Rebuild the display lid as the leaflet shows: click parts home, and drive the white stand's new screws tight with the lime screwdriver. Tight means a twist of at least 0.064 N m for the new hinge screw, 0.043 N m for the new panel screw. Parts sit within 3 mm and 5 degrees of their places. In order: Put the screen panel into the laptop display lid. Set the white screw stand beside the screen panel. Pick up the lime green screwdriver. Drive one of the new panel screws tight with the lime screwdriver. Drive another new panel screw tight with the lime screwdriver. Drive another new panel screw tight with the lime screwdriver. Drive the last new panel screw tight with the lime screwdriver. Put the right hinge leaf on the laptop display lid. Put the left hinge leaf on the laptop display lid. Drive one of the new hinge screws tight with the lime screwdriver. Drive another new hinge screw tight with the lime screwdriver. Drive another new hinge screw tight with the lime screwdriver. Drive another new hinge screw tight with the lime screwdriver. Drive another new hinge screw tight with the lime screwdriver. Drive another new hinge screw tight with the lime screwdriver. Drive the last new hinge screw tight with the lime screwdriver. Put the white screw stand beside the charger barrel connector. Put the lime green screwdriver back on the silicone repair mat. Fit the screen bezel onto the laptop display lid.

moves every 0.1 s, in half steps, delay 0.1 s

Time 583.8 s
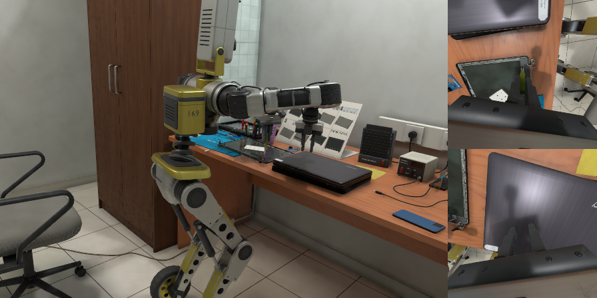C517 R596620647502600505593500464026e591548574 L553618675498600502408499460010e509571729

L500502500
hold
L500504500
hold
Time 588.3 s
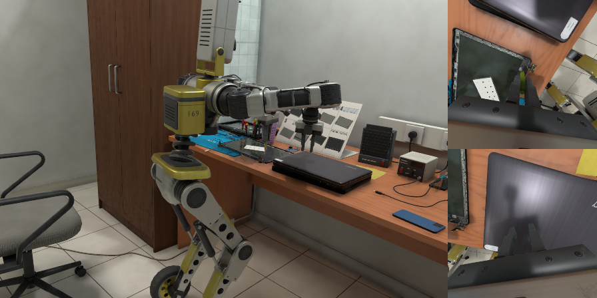C517 R596620647502600505593500464026e591548574 L554617675498600501445500416010e509562730

L500494500503398499500
L500494500503386499500
L500494500501380498500
L498494499501380498500
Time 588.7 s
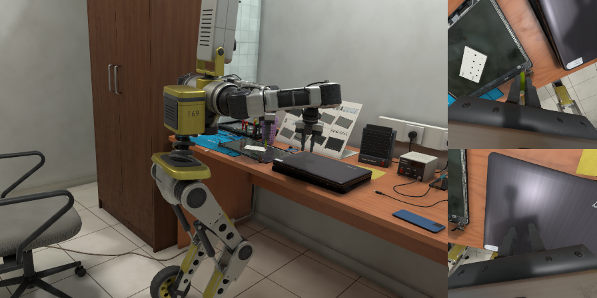C517 R596620647502600505593500464026e591548574 L554616675498600502519502402010e509562730

L497496501503380499500
L500498500503380499500e500496500
L500500500503380499500
L500500500503380499500
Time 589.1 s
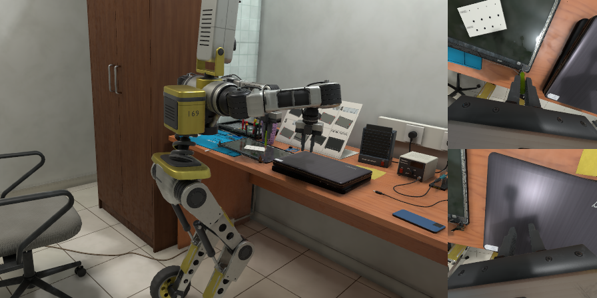C517 R596620647502600505593500464026e591547574 L554615675498600501589502454010e509562730

L498502499503378499500
L498500499503378497500
L500500500503380497500
L500500500503380499500e503496497
